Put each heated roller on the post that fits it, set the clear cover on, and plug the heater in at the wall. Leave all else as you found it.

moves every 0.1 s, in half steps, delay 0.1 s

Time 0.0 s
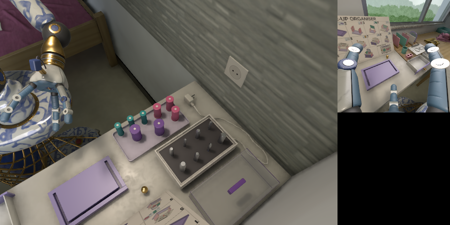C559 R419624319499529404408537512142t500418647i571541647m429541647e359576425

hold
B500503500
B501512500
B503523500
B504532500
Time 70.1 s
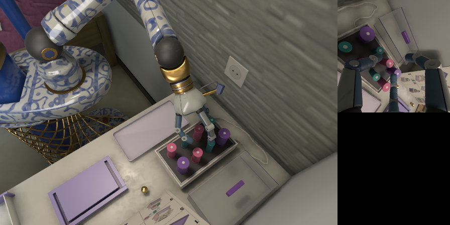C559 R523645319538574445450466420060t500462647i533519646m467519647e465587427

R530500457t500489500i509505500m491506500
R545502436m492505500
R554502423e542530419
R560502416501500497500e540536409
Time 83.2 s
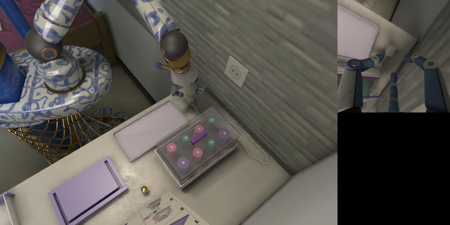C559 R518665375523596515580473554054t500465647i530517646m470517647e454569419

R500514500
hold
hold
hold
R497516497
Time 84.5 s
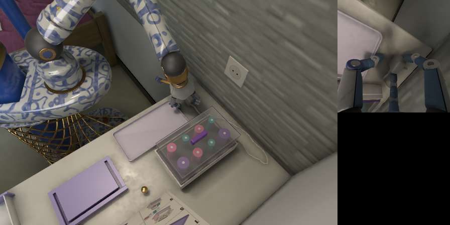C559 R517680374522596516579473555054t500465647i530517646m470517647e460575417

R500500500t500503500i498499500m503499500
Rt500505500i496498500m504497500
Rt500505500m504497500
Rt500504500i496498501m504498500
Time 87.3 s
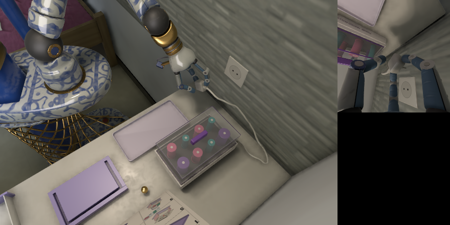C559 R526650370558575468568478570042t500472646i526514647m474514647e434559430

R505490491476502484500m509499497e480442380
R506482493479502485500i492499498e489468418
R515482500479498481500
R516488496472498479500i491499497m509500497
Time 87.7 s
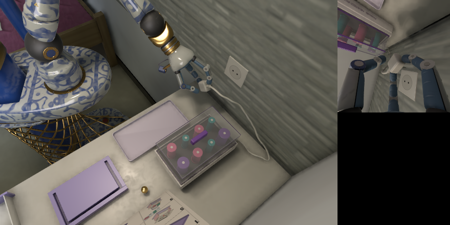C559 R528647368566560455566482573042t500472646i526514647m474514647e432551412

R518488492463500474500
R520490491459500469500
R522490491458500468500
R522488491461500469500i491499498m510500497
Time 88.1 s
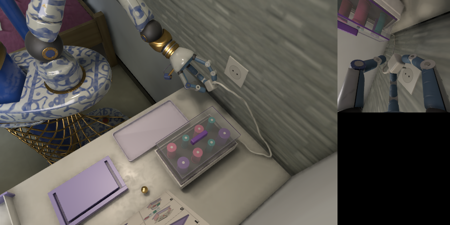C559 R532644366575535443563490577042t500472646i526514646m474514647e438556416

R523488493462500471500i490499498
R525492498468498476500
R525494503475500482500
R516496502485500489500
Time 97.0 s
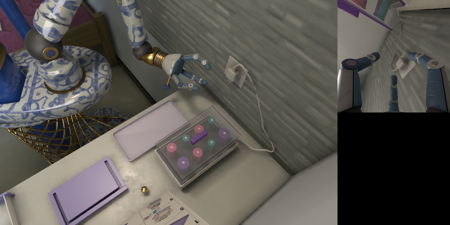C559 R528645371583500445555500583072t500456647i538522647m462522647e451571428

hold
hold
hold
hold
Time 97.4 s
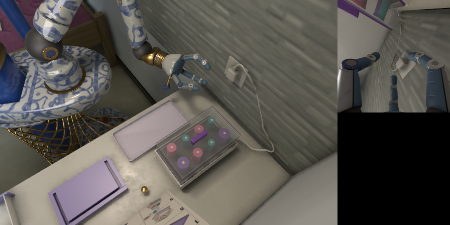C559 R528645371583500445555500583072t500456647i538522647m462522647e451571428

done
